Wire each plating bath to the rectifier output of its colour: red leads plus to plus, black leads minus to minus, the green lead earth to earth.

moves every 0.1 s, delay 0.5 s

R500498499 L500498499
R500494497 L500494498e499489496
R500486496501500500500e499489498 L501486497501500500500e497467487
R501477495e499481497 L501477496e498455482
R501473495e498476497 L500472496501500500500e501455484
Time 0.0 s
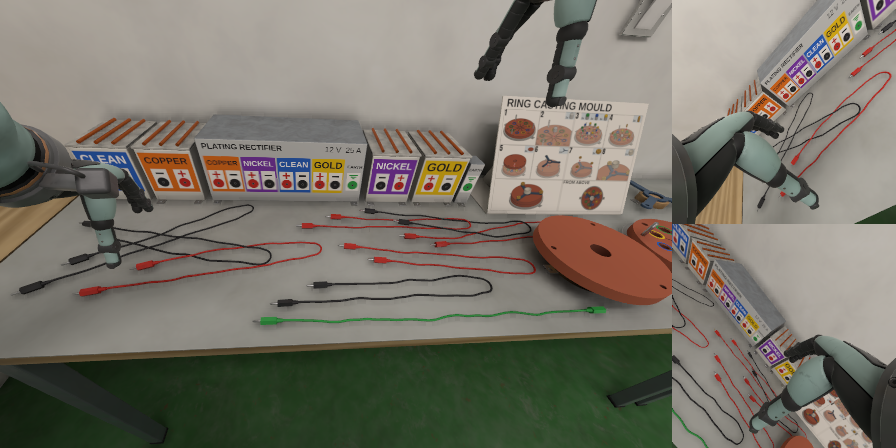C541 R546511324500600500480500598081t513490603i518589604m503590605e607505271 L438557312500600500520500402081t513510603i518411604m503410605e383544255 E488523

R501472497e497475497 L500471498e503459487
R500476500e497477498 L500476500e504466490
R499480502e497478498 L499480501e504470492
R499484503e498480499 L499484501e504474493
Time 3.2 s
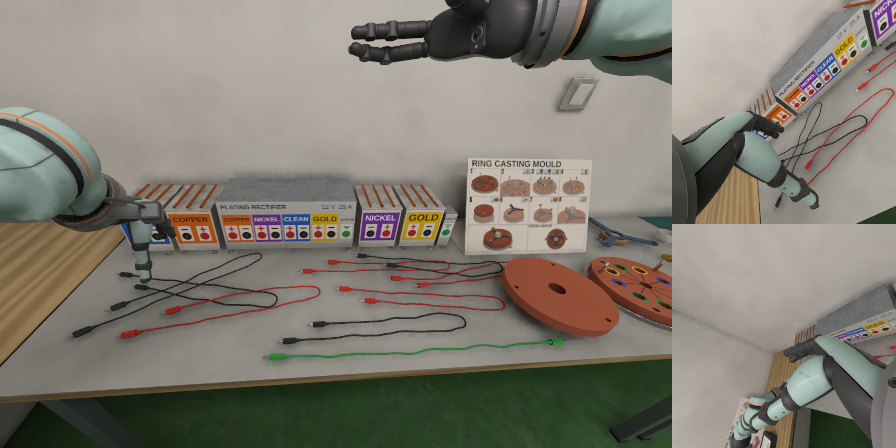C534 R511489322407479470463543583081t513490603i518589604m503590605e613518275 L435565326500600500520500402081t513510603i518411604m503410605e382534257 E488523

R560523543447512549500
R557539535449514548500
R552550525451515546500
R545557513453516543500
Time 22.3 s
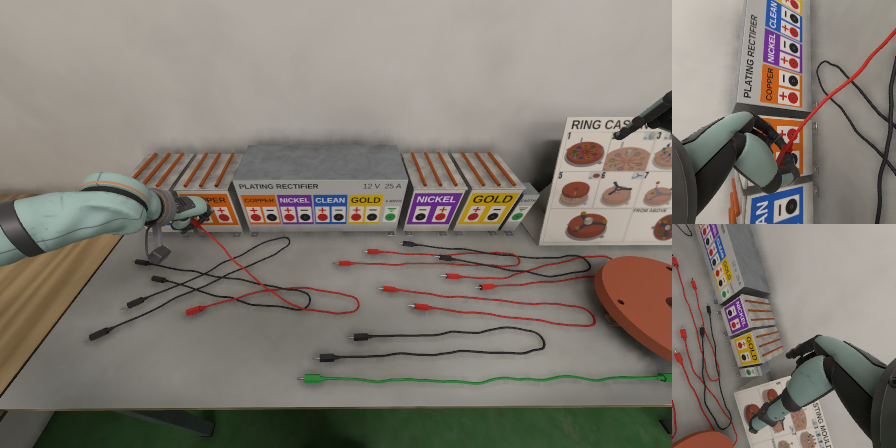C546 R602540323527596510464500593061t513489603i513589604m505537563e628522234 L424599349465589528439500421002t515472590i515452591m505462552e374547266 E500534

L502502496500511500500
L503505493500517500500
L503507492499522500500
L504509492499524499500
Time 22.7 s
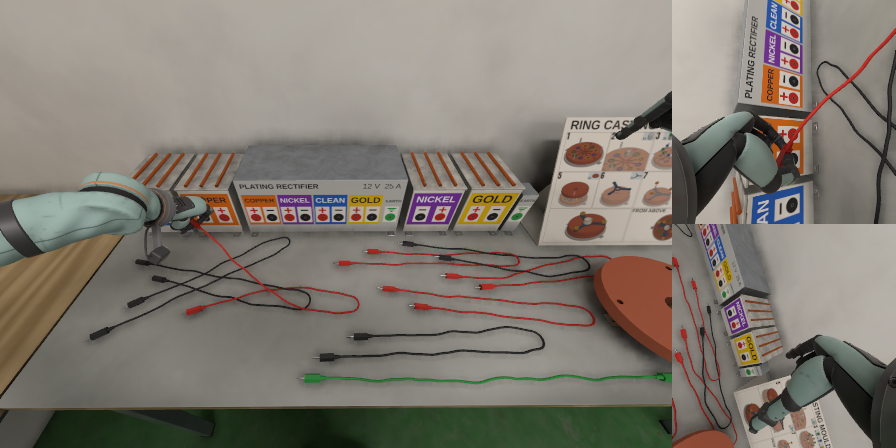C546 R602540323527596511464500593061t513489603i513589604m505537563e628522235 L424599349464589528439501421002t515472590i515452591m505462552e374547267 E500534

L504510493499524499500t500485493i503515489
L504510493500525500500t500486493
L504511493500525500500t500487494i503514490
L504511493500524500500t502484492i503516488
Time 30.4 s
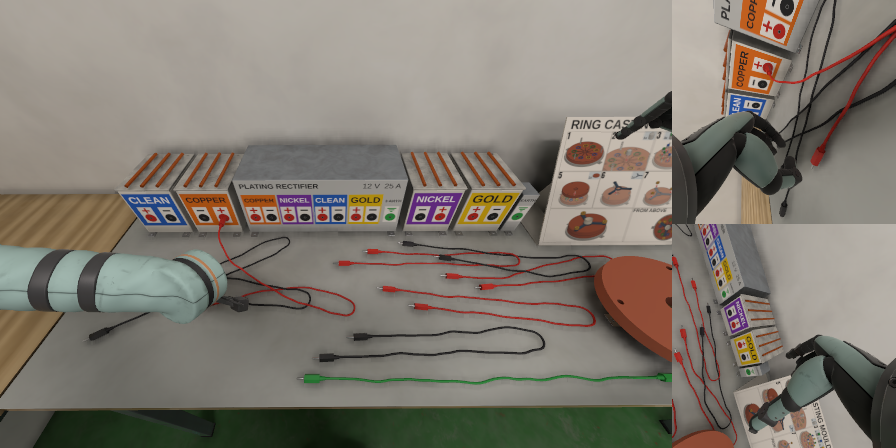C546 R602540323527596511464500593061t513489603i513589604m505537563e628522234 L428612313456588486532501405008t515476591i515445592m505464562e385550281 E500534

L497517498
L497518498
L497515499501501500500t500502500
L498512499
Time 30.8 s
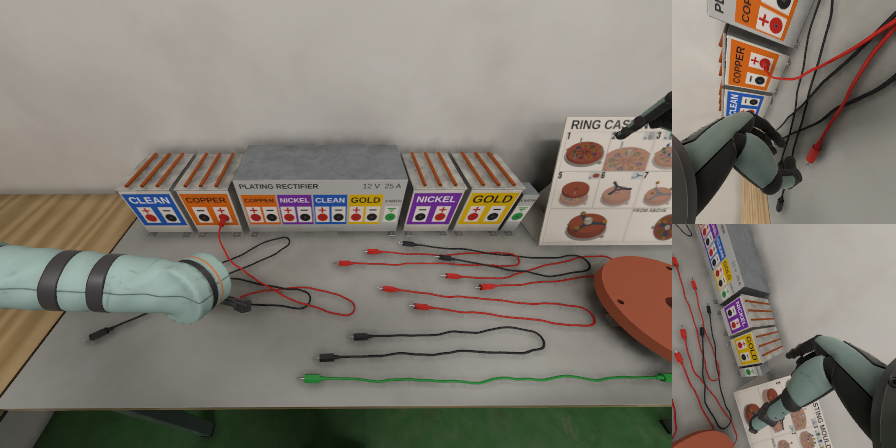C546 R602540323527596511464500593061t513489603i513589604m505537563e628522234 L428613312456588484534500406008t515476591i515445592m505464562e386550282 E500534

L499510498
L500510498
L500509499
L499504499
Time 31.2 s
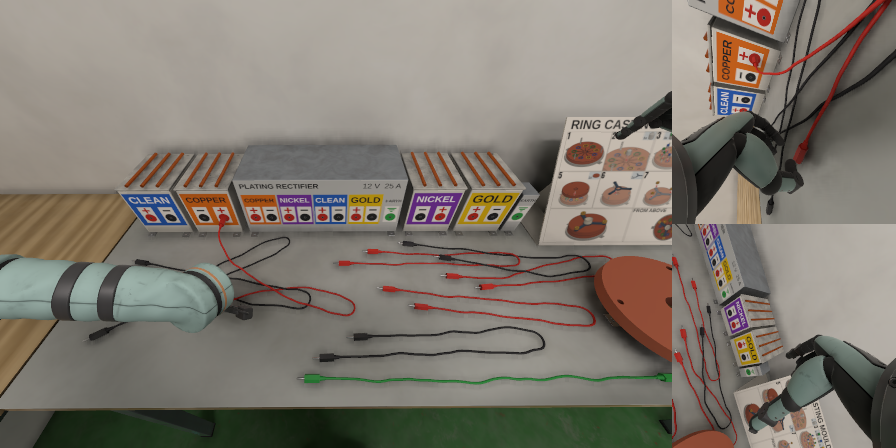C546 R602540323527596511464500593061t513489603i513589604m505537563e628522234 L427620312456588484534500406014t514479591i514442592m505464562e385555281 E500534

L499501499
hold
hold
Lt500498500i500502500
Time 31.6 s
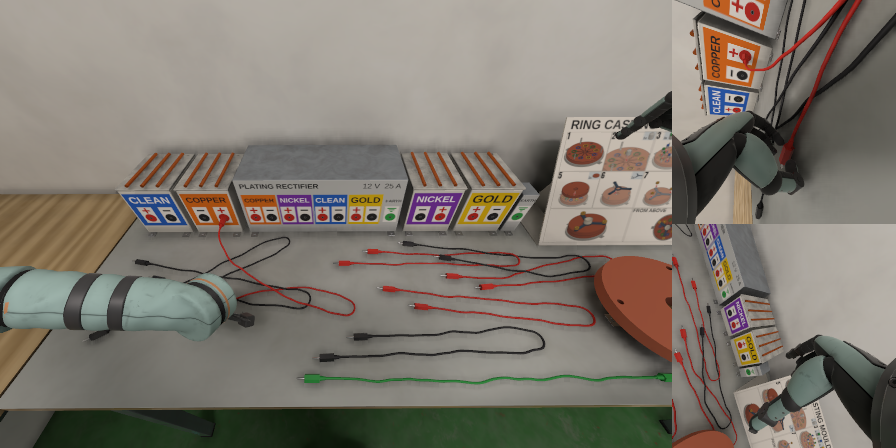C546 R602540323527596511464500593061t513489603i513589604m505537563e628522234 L427625312456588485533501406015t514480590i514441592m505464562e386559281 E500534

L499500499t501495500i501505500
hold
hold
Li500504501
Li500504501
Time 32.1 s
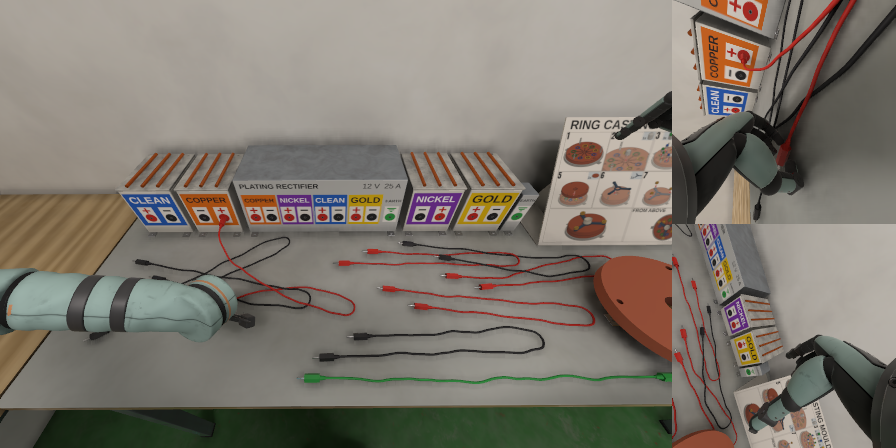C546 R602540323527596511464500593061t513489603i513589604m505537563e628522235 L427626313456588485533501406015t514480590i514442591m505464562e386560281 E500534

Lt500498501i500504501
Lt500497500i500505500
Li501505500
Lt500501500i500501500
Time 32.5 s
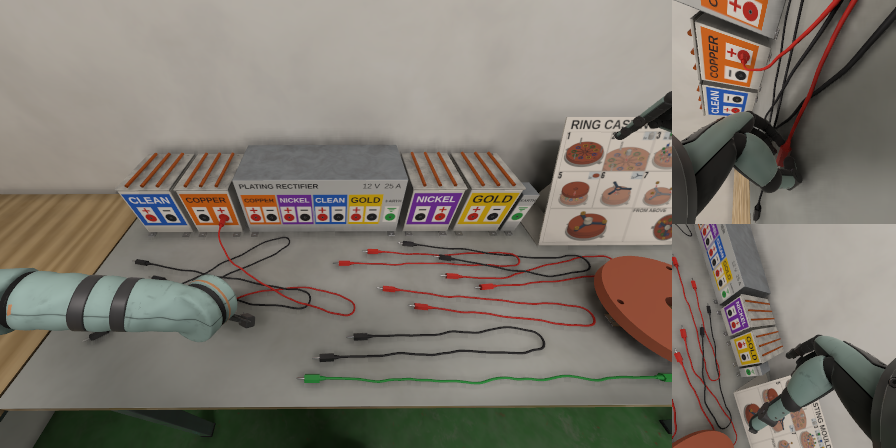C546 R602540323527596511464500593061t513489603i513589604m505537563e628522234 L427626312456588485533501406008t514475590i515446591m505464562e386559281 E500534

Lt501496498i501505498m500500499
Lt501490495i502510495m500500498
Lt502486493i503513492m500500497
Lm500500497
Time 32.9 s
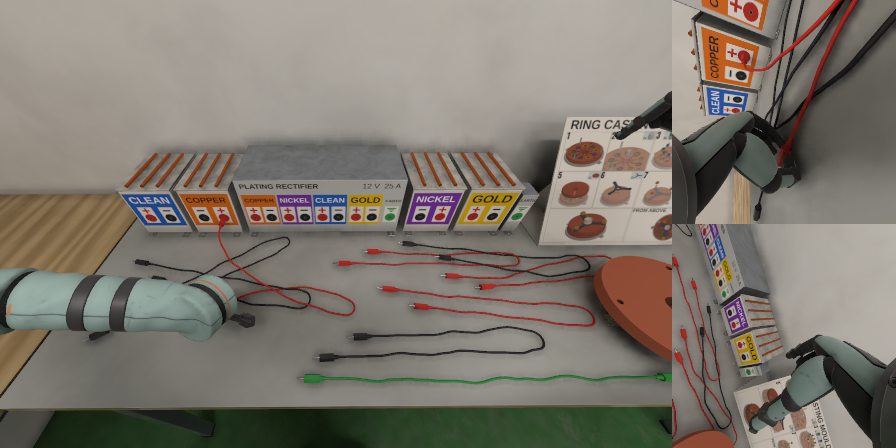C546 R602540323527596511464500593061t513489603i513589604m505537563e628522234 L427626313456588486533501406005t514474590i515449592m505464562e386559281 E500534

Lt502486493i503513493m500500497
Lm500500497
hold
Lm500500497
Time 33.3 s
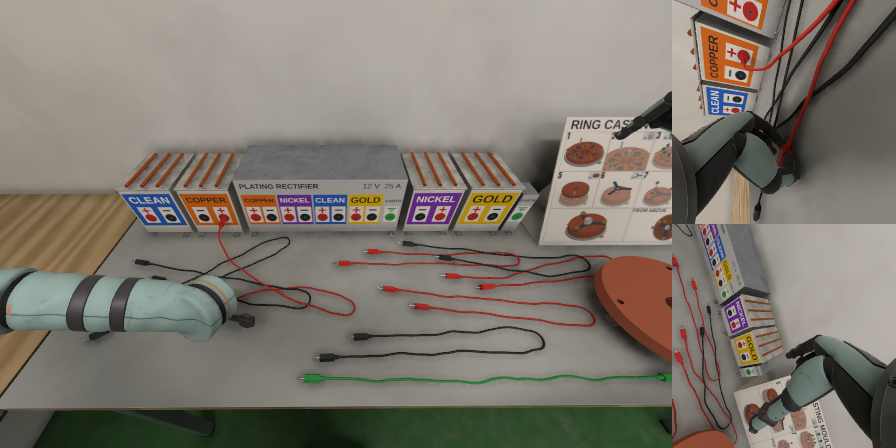C546 R602540323527596511464500593061t513489603i513589604m505537563e628522234 L427626312456588485533501406002t515472589i516451590m505464560e386559281 E500534

hold
hold
Lm500499498
hold
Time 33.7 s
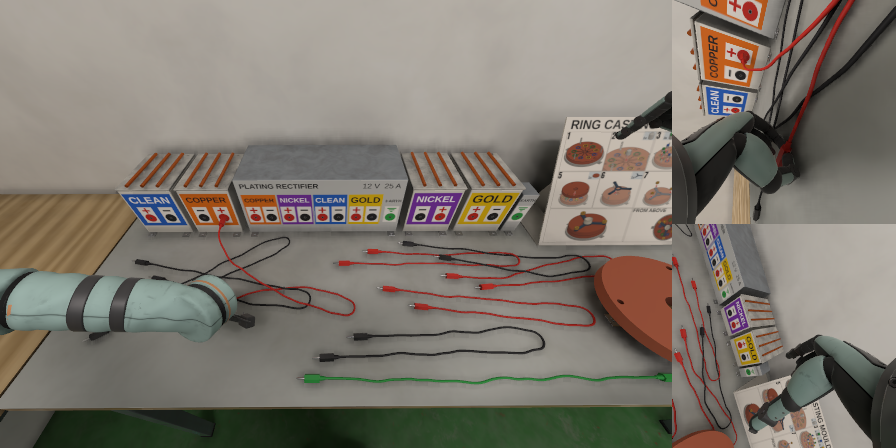C546 R602540323527596511464500593061t513489603i513589604m505537563e628522234 L427626312456588485533501406001t515471589i515452590m505464557e386560281 E500534

hold
L499489499t502481488i504518487
L500478499499501500500t503477484i505522483
L503473503500508500500t503479487i505520486
L506473507500516500500t502483491i504517489m500499498
L509480511500522499500t501487494i503513492
L510488513500526499500t501489494i503512493m500499499
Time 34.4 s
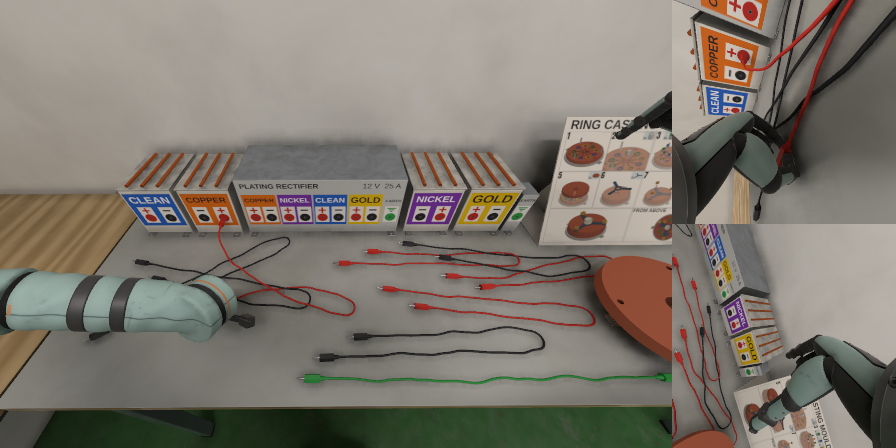C546 R602540323527596511464500593061t513489603i513589604m505537563e628522234 L427625312456588485533501406001t515471589i515452591m505463553e386559281 E500534

L510493513500527500500t501486492i503514491m500500501
L510495513500527499500t502483490i504517489
L510496514500528499500t502481488i504519486
L510497513500528499500t503478486i505520484
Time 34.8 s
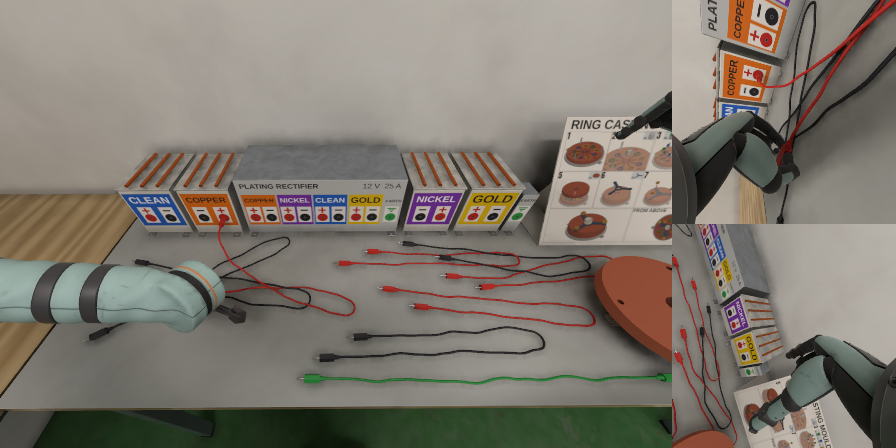C546 R602540323527596511464500593061t513489603i513589604m505537563e628522234 L429614315454588493517500401001t515471590i515452591m505462552e383554279 E500534

L510497513500527499500t503476484i505522482
L510497514500527499500t503475483i505523481e496490493
L510497514500528499500i506523480
L510498513500528499500
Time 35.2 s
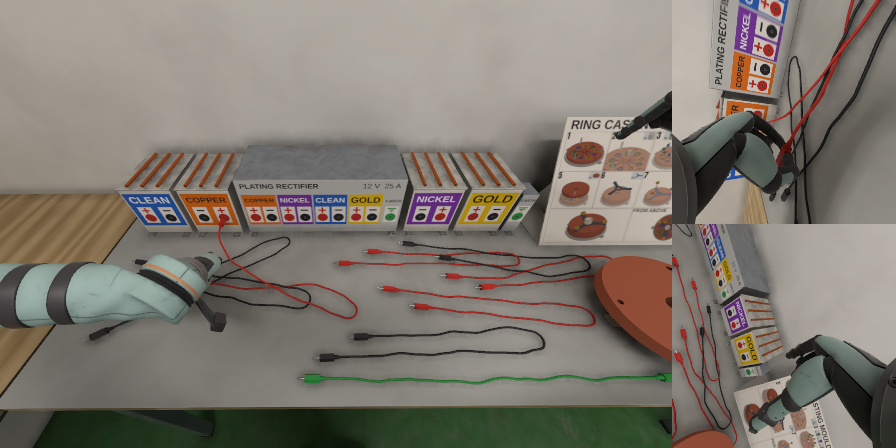C546 R602540323527596511464500593061t513489603i513589604m505537563e628522234 L433612322455589511476500403001t515471589i515452591m505462552e379552274 E500534

L510499513500527498500
L510500514499527499500
L509500514499528500500
L510500513499528499500
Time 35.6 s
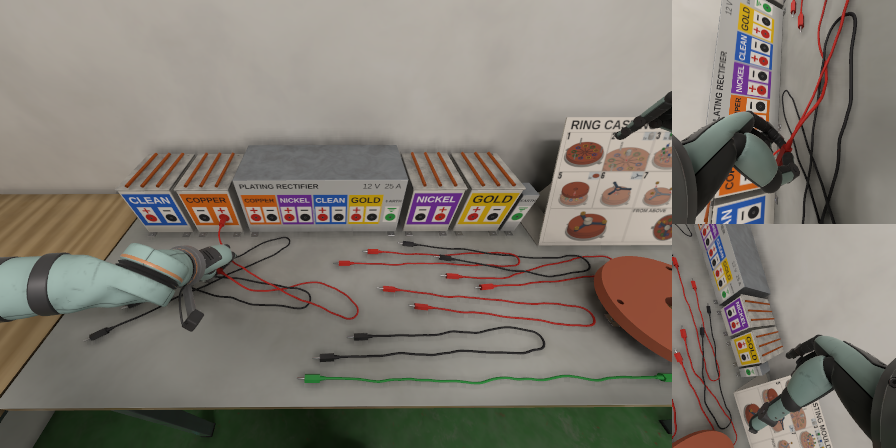C546 R602540323527596511464500593061t513489603i513589604m505537563e628522234 L439611329464589528438499422001t515470590i516452592m505462552e376549269 E500534

L510500513500526499500
L509499513501524500500
L507499510500519500500
L505499506500514499500
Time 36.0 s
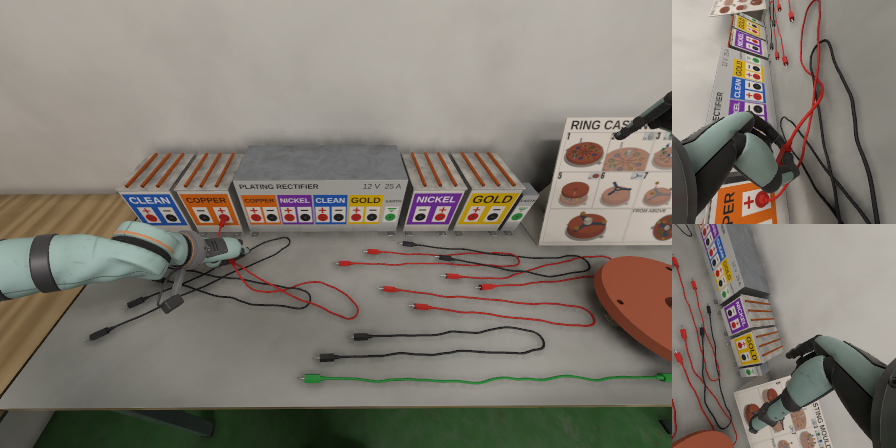C546 R602540323527596511464500593061t513489603i513589604m505537563e628522234 L444611336479590539411499454001t515470590i515452592m505462552e376545269 E500534

L503499502500508499500
hold
Lt502479486i505521483
Lt501483490i504518487m500500499
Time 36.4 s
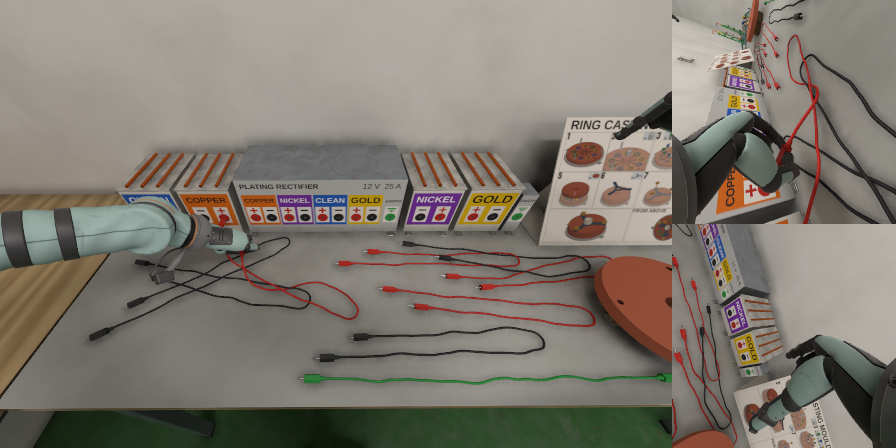C546 R602540323527596511464500593061t513489603i513589604m505537563e628522234 L448612342495590543400500490001t515470590i515452592m505462552e380541274 E500534

Lt500487493i503515490m500500498
Lt500489494i502513492m500500499
L500499501
L499500509499502501500
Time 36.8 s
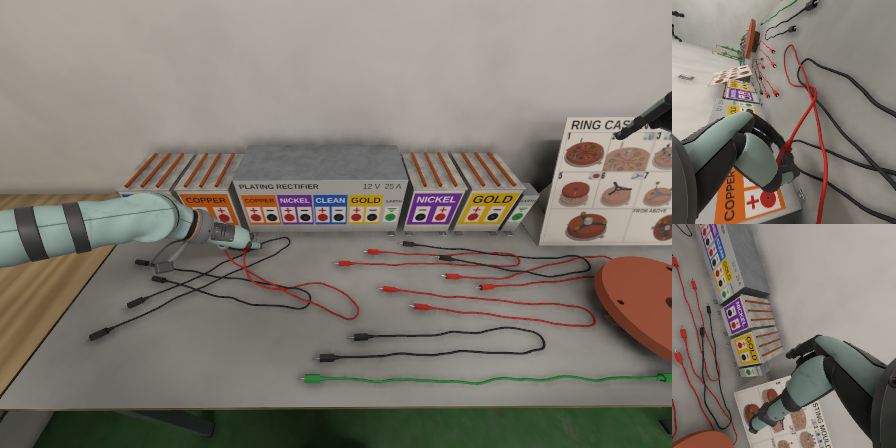C546 R602540323527596511464500593061t513489603i513589604m505537563e628522234 L450612343500590543400500500001t515470590i515452592m505462552e381545276 E500534

L499500518497503501500
L499501523495504500500t502487494i500514491m500500501e515511517
L499501524496504500500t503485492i501516489e518511519
L500500519497503500500t504482489i502518486e515510515
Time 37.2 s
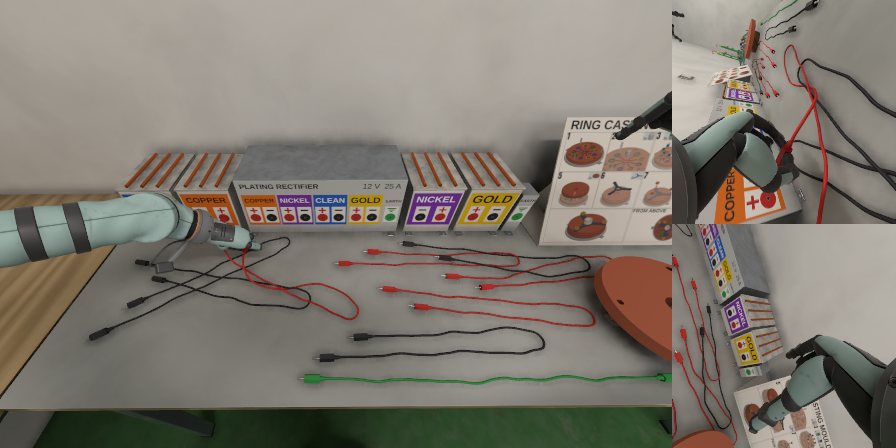C546 R602540323527596511464500593061t513489603i513589604m505537563e628522234 L450612344500590543400500500001t514471590i517452592m505462551e381545276 E500534

L500500512498502500500t504480487i503520484e512508511
L499499509t504478485i505522482e509505508
L499498508t503481488i504519485
L500499507500500500500t502485492i503516489m500500499
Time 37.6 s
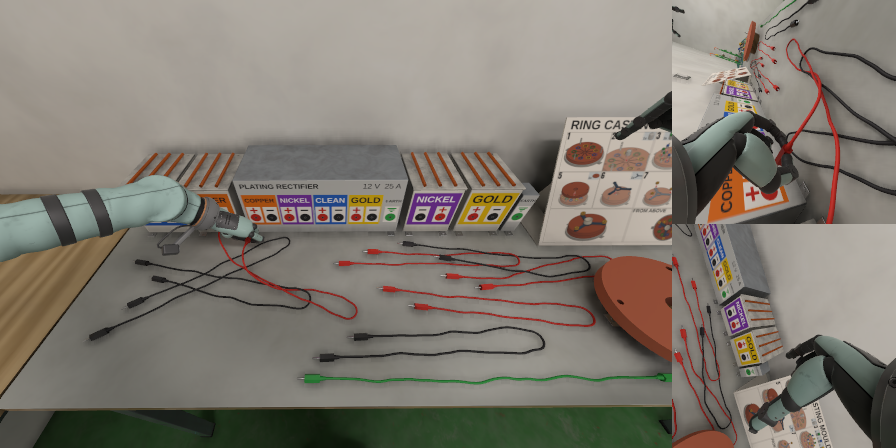C546 R602540323527596511464500593061t513489603i513589604m505537563e628522234 L449613352502592538400500505001t514471590i517452592m505462552e385548281 E500534

L500498507t502489495i503512492
L500498507
L499498506t501489495m500500501
L499498503
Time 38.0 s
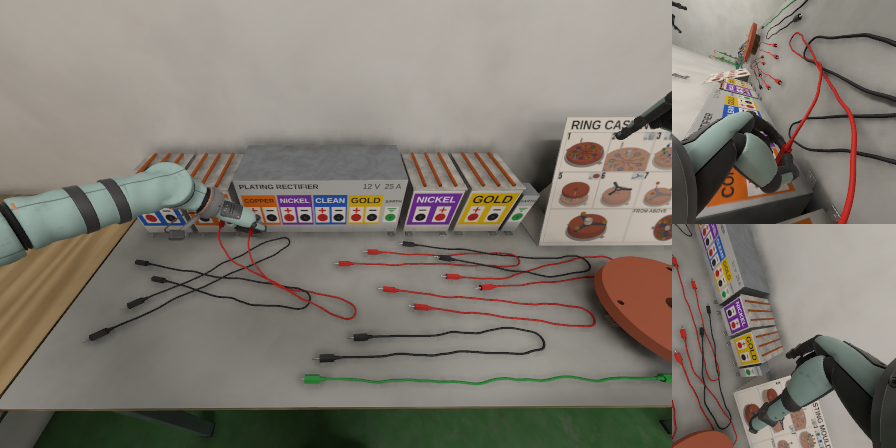C546 R602540323527596511464500593061t513489603i513589604m505537563e628522234 L449614358503593536400500508001t515470589i515452592m505462552e390551286 E500534

Lt501487493i503513491
Lt501484492i504516489
Lt501482490i504518487
L499499501t502477485i505522482
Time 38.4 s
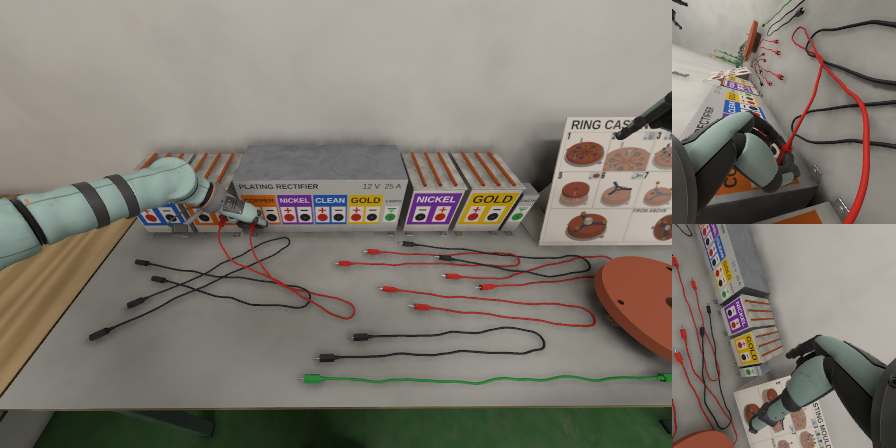C546 R602540323527596511464500593061t513489603i513589604m505537563e628522234 L450613361503594535400500508002t516471590i515452592m505462551e393553288 E500534

L498499503t503474481i506524478
L498498505t504473479i507525475
L498498506t503473479
L498499506500500500500
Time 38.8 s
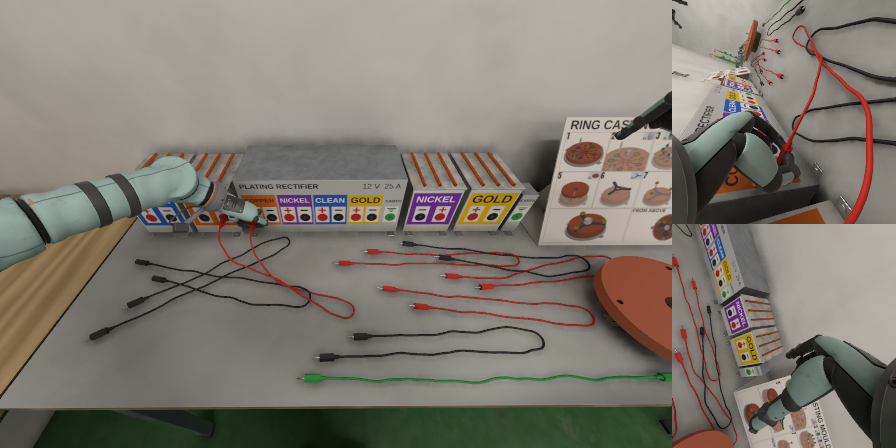C546 R602540323527596511464500593061t513489603i513589604m505537563e628522234 L450613362503593535400500508002t516471590i515452591m505462552e393553289 E500534

L498499507
L498499508t502475481
L497499509
L498499509
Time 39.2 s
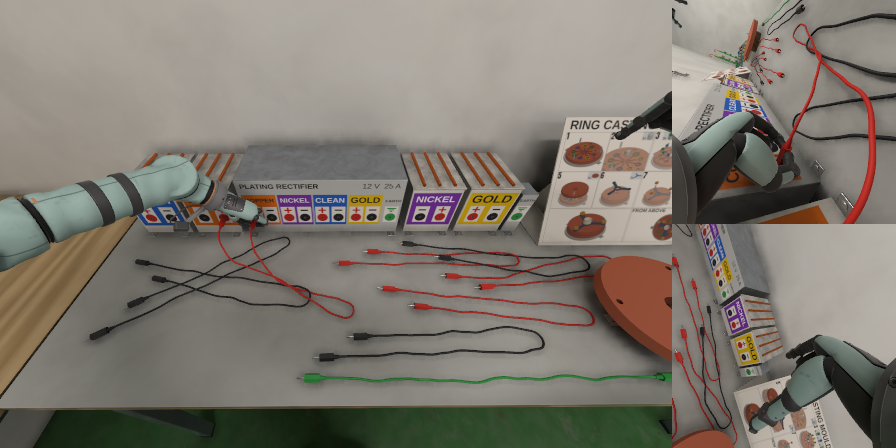C546 R602540323527596511464500593061t513489603i513589604m505537563e628522235 L449614363503594535400500509001t516470590i516452591m505462552e394553289 E500534

hold
hold
L498498506
hold
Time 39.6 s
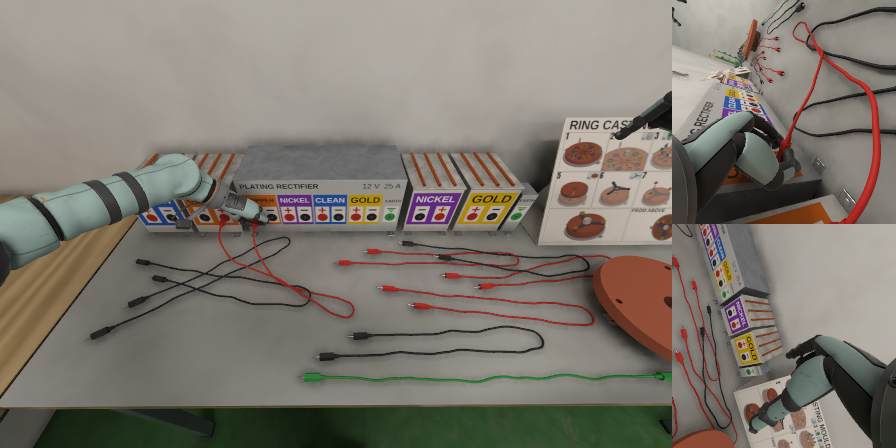C546 R602540323527596511464500593061t513489603i513589604m505537563e628522235 L449614366503594535400500509000t520467588i515450592m505462552e396555291 E500534

L499498505t499482488i505523483
L499498502t499494497i502509496
L499498498t500501500i500500501
L499499498i499499500
Lt499501500i499499499
L499498498t499502500i499499499
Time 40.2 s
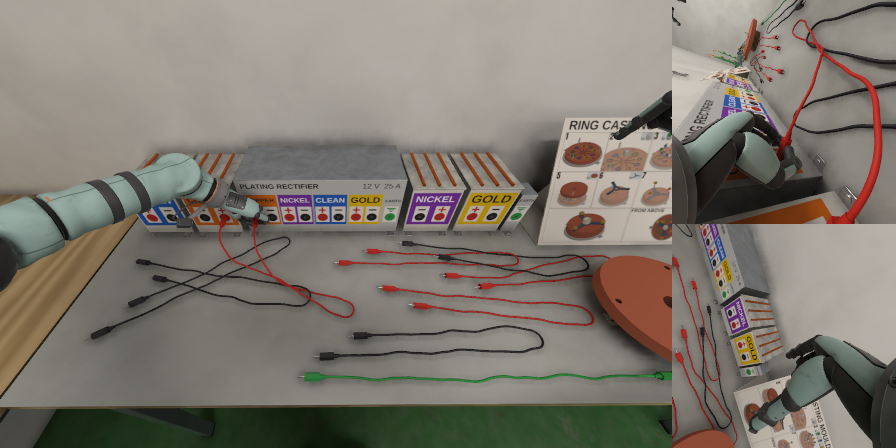C546 R602540323527596511464500593061t513489603i513589604m505537563e628522236 L449614367503593536400500509000t521467587i515450592m505462552e397555292 E500534

L499498497i500499499
L500498494501498500500t500502500i500499499
L500497491502497500500t500501500
L500497490503496500500
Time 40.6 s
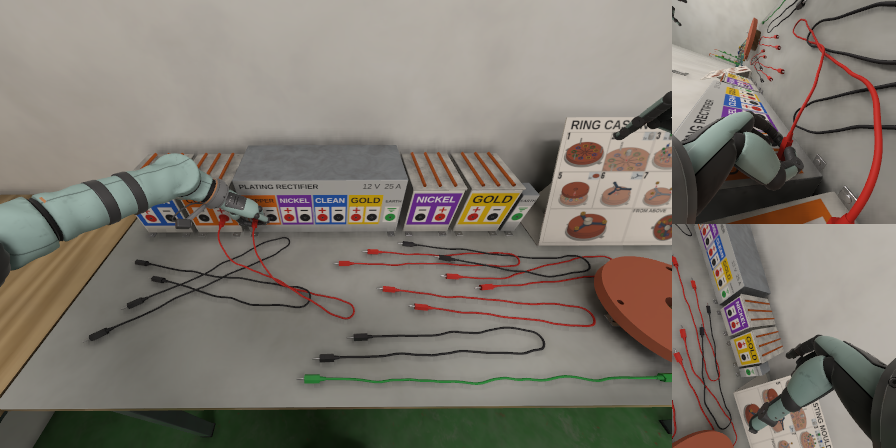C546 R602540323527596510464500593061t513489603i513589604m505537563e628522234 L449614365503593535400500509001t522469588i515448593m505462552e396555290 E500534

L500497490503496500500
L501497490503497500500t500499500
L501498491502497500500e495493496
L500498494t498501501m500501504
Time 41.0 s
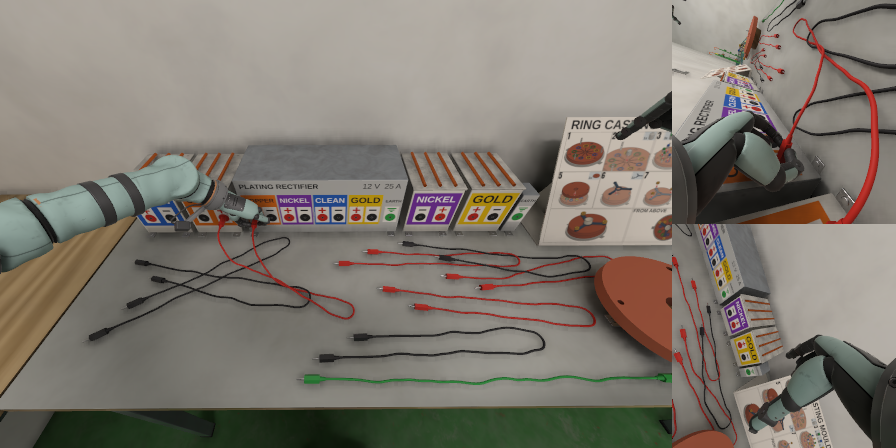C546 R602540323527596511464500593061t513489603i513589604m505537563e628522234 L449614364502593536400500507004t521471588i515447592m505462552e394554289 E500534

Lt496503502m500501505
Lt495503502m500500505
Lt496503502m500500505
Lt497499501i500503500m500501506
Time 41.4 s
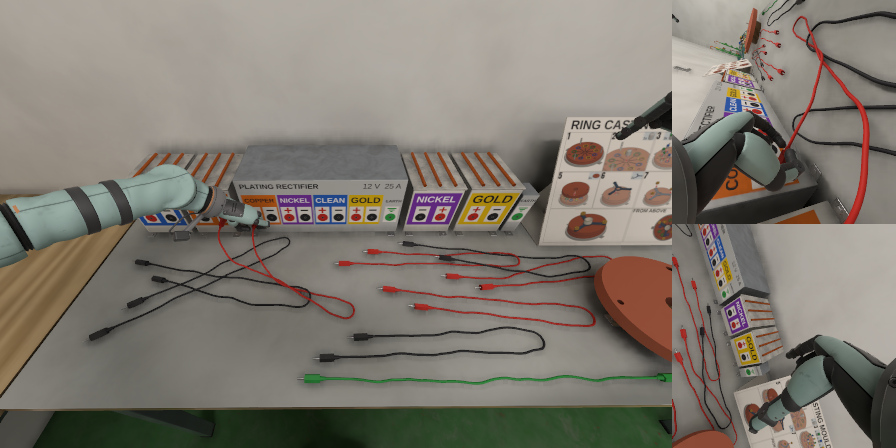C546 R602540323527596511464500593061t513489603i513589604m505537563e628522234 L450613360500591541400500501004t521471588i515446591m505462552e390551286 E500534

Lt498496501i500505500
hold
Li501505500
Lt500497500i500505500
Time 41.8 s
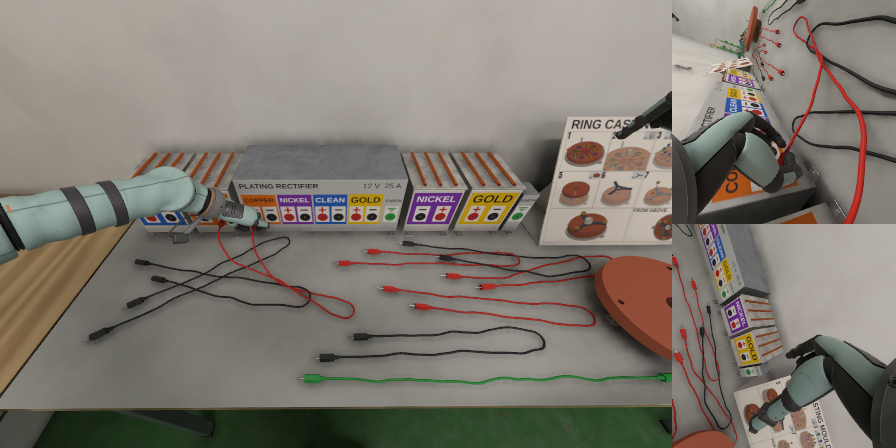C546 R602540323527596511464500593061t513489603i513589604m505537563e628522234 L450613359500591541400500500006t517473589i515446591m505462557e389550285 E500534

Li500505500
Lt500497500i500505500
Lt501490494i502511493m500500499
Lt504479484i505519483m500500497
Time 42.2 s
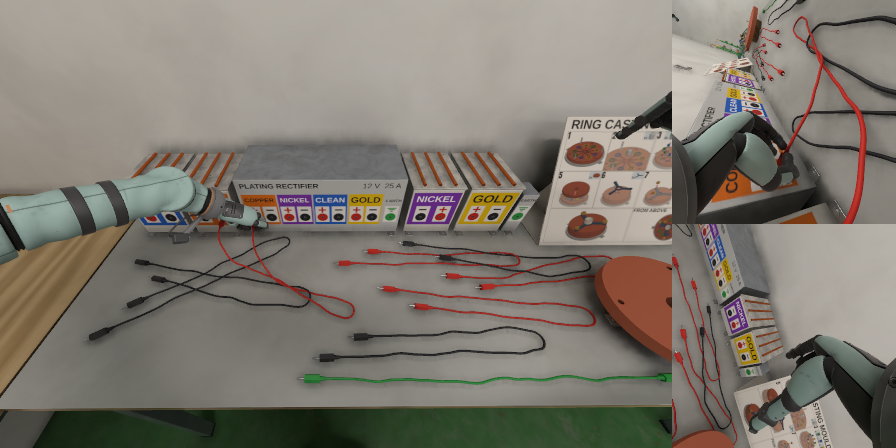C546 R602540323527596511464500593061t513489603i513589604m505537563e628522234 L450613359500591541400500500000t514470590i515451592m505464562e389550285 E500534

Lt506472474i507525473
Lt506471473i506527472m500500497
Lm500500497
Li507527472
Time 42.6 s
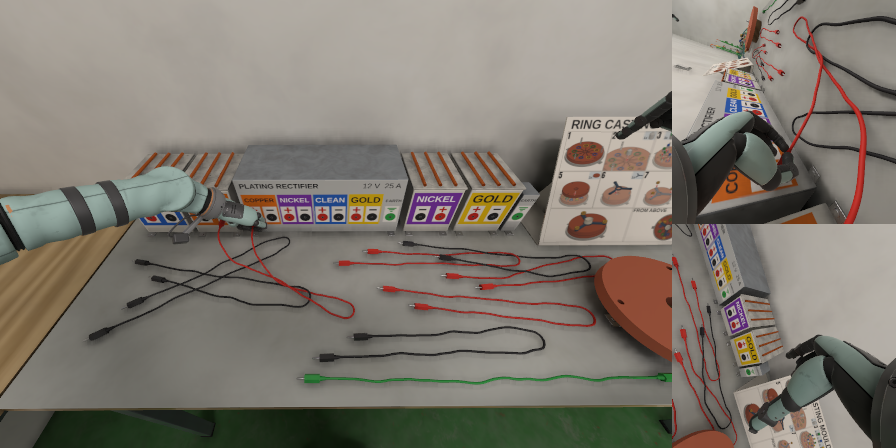C546 R602540323527596511464500593061t513489603i513589604m505537563e628522234 L450613359500591541400500500000t514469592i515454593m505464563e389550285 E500534

Lt504470472m500500497
hold
hold
Lt503470470i507527474m500500498
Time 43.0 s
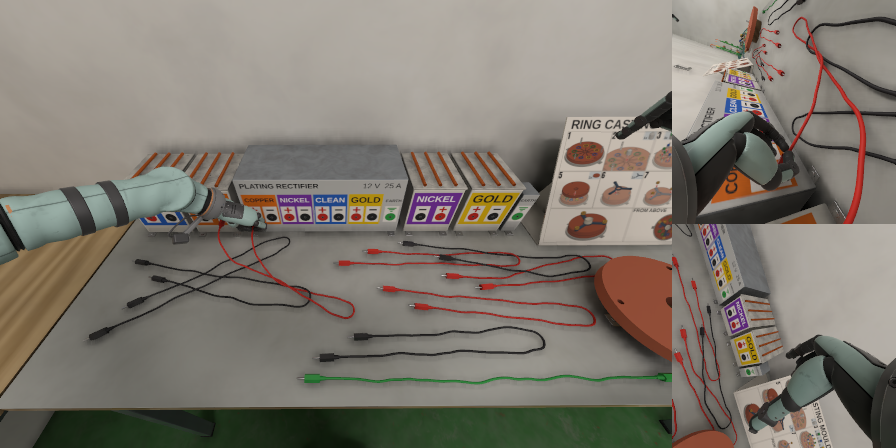C546 R602540323527596511464500593061t513489603i513589604m505537563e628522234 L450613359500591541400500500000t517468592i516454592m506464559e389550285 E500534

L498499501
L499499503t503473473i506523479m500500498
L500500504t502476477m500499498
L500500504t498481483i505521479
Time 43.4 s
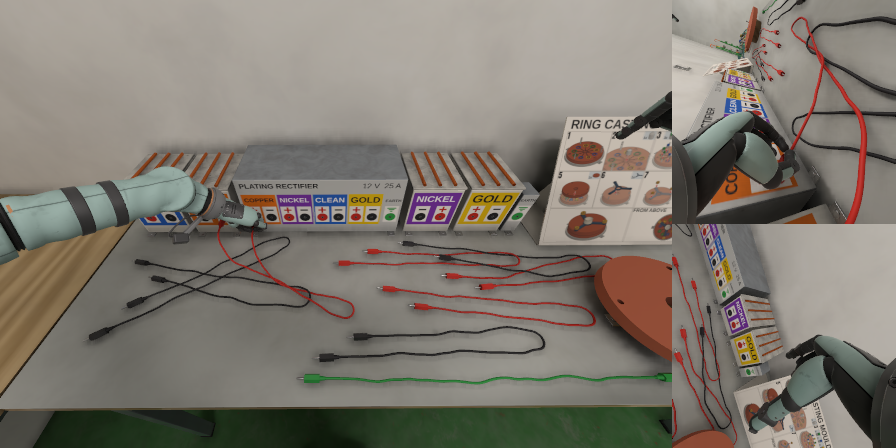C546 R602540323527596511464500593061t513489603i513589604m505537563e628522234 L450613359500591541400500500000t518467593i516455591m506464556e389550285 E500534

L500500503t498490497i506519478m500499499
L499501505
L499501507t491515512i499493503m500500501
L499502508t490516511m500501504
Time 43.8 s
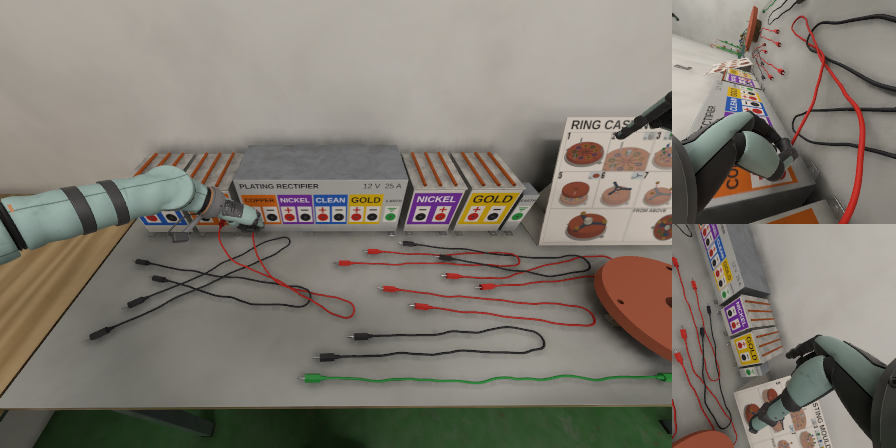C546 R602540323527596511464500593061t513489603i513589604m505537563e628522234 L449613360500591541400500500000t523448577i517464588m506463553e390550286 E500534

L499504506m500501506
Lm500501507
hold
Lt491514509i499493503m500500503
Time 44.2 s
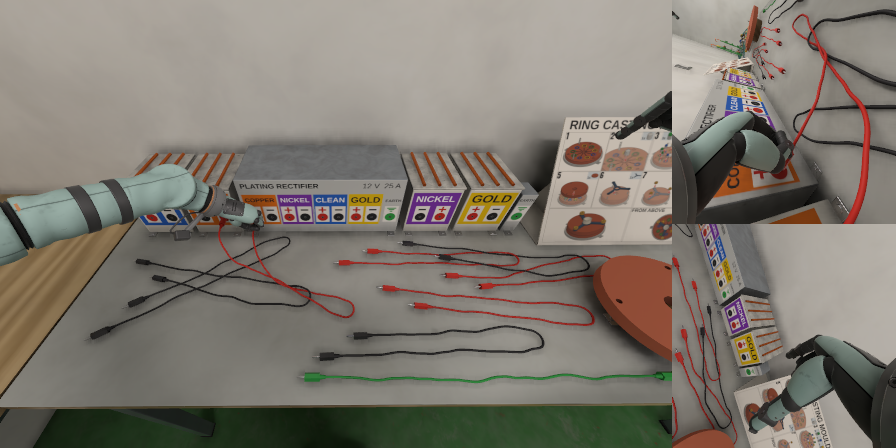C546 R602540323527596511464500593061t513489603i513589604m505537563e628522235 L449613362500591541400500500000t525447580i518466588m506463552e390551287 E500534

Lm500499502
hold
Li499493504
L501505503
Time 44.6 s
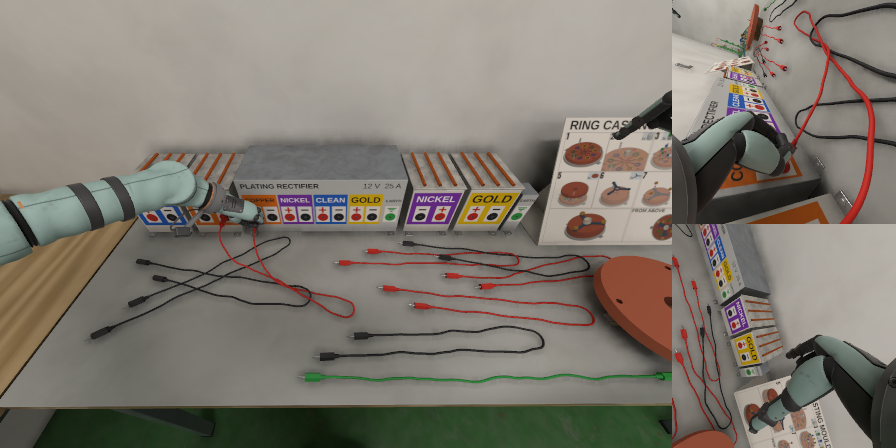C546 R602540323527596511464500593061t513489603i513589604m505537563e628522236 L449612363500591541400500500000t524450580i517464589m506464559e391551288 E500534

L501505505
L501506505t492514509i499492504
L501506505
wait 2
Lt492514509i499491505
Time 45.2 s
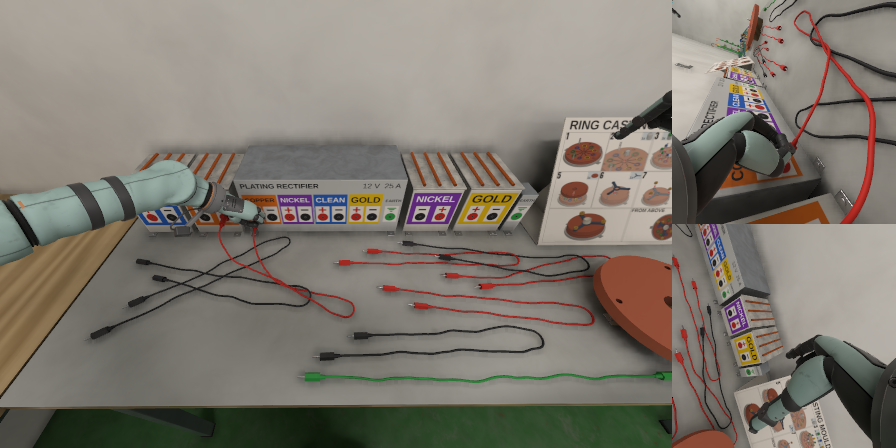C546 R602540323527596511464500593061t513489603i513589604m505537563e628522236 L449612364500591541400500500000t523451580i517464589m506463562e391551288 E500534

hold
hold
Lt492514508
L501506501t492515509i499489506
L501506498t492520509i498485506
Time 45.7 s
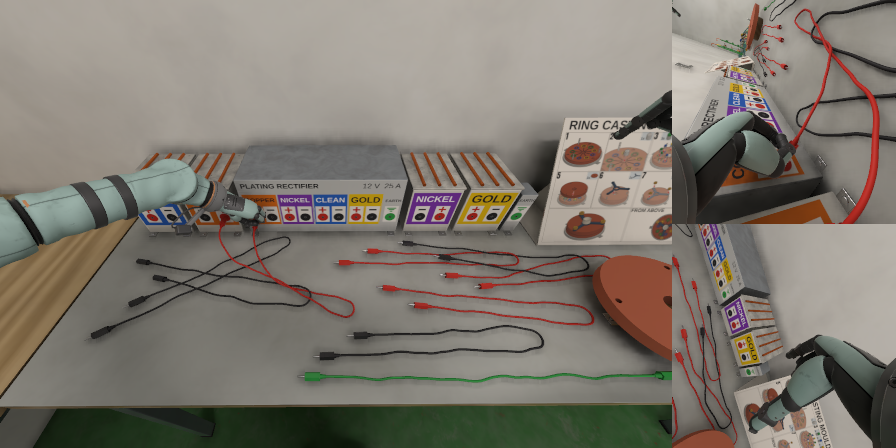C546 R602540324527596511464500593061t513489603i513589604m505537563e628522236 L449612365500591541400500500000t523452579i517465588m506463562e392552289 E500534

L501506497t492524508i498479506
L501506497500500500500t492524508i497478506
Lt493521508i497476506
Lt495517508i496475506
Lt497510504i496475506
Lt498503501i495474507
Lt498500501i495473508
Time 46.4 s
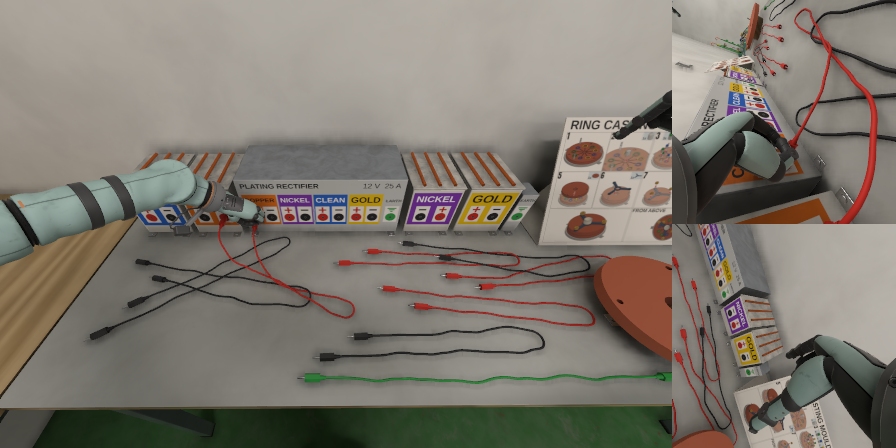C546 R602540323528596511464500593061t513489603i513589604m505537563e628522235 L449612364500591541400500500000t522460579i517462588m506463562e392551287 E500534

Lt499499501i495471508
Lt500499501i495470508
Lt500499501i494468509
Lt500499501i494467509
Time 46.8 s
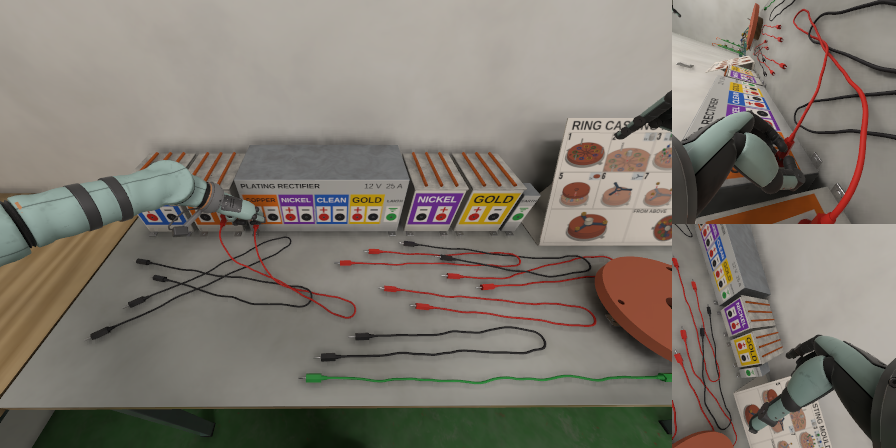C546 R602539323528595511464500593061t513489603i513589604m505537563e629522235 L448613364500591541400500500006t516478587i516455586m506463562e392552287 E500534

Li494466509
L511504497t500500501i497484508
L511504493t500499500i499492506
L511504489t500499501i498489507
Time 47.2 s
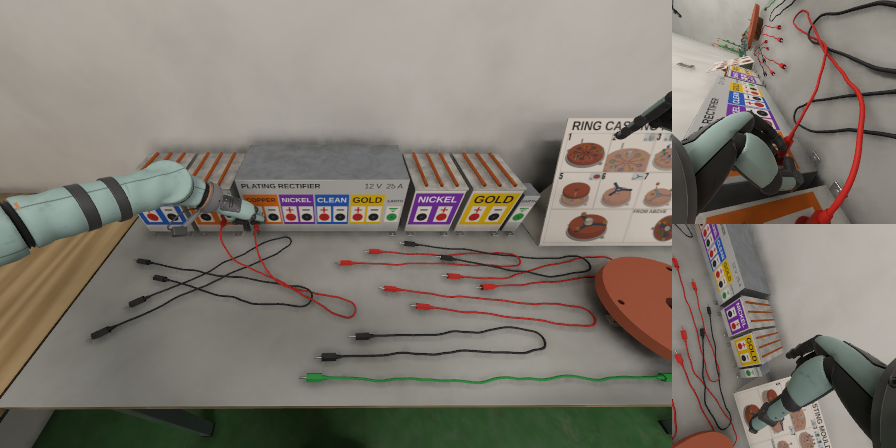C546 R602539323528595511464500593061t513489603i513589604m505537563e629522235 L448613364501591541400501500006t515477588i516453587m506463562e392552287 E500534

L509502488i497485508
L506501491i497482509
Li499492503
Li500501499
Li501504498
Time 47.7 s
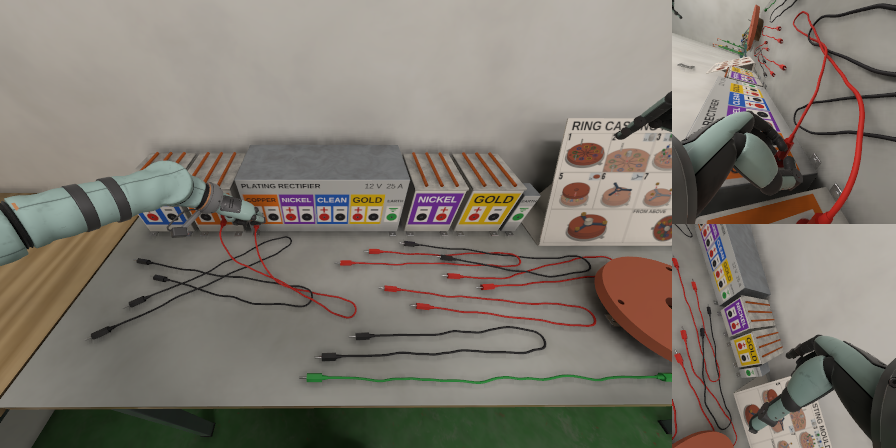C546 R602539323528595511464500593061t513489603i513589604m505537563e629522235 L448613363501591541400501500004t515476589i516456587m506463562e391551286 E500534

L499498498i501504498
Lt500496500i501508498
Lt500497501
Li501506499
